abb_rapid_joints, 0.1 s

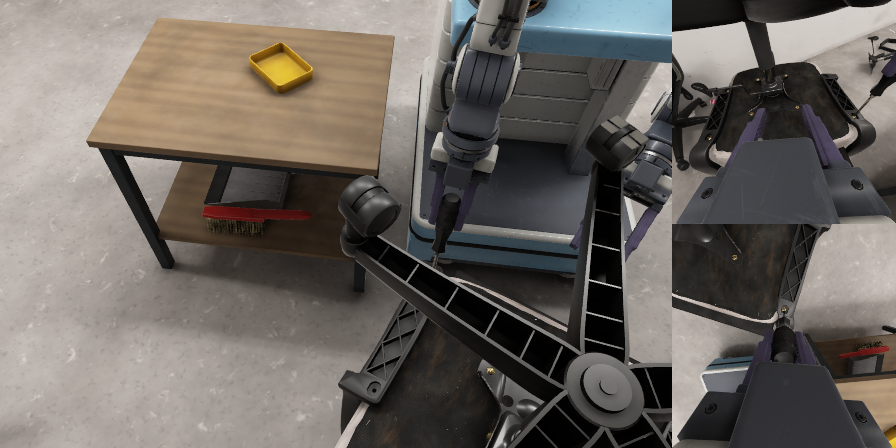R joints 11 32 126 0 15 0, 653 -254 654, 13 -2 -99, -20 -98 0, 27. L joints -29 58 141 0 -84 0, 679 -38 650, 79 -45 -41, -49 -87 0, 50. Torso joints 494. Camera 1137 -346 1288, -58 -9 -81, -14 99 -1
T_ROB_R: MoveAbsJ [10.6,32.4,125.6,0.4,14.7,0.3], vmax, fine, tool0;
T_ROB_R: g_MoveTo 27.2;
T_ROB_L: MoveAbsJ [-29.1,58.0,141.1,-0.2,-84.5,-0.1], vmax, fine, tool0;
T_ROB_L: g_MoveTo 50.0;
Set_torso [494.0];

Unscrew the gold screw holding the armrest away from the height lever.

T_ROB_R: MoveAbsJ [10.4,32.7,125.5,-0.4,14.6,-31.5], vmax, fine, tool0;
T_ROB_R: g_MoveTo 0.1;
T_ROB_L: MoveAbsJ [-29.1,57.9,141.1,-0.2,-84.4,-0.1], vmax, fine, tool0;
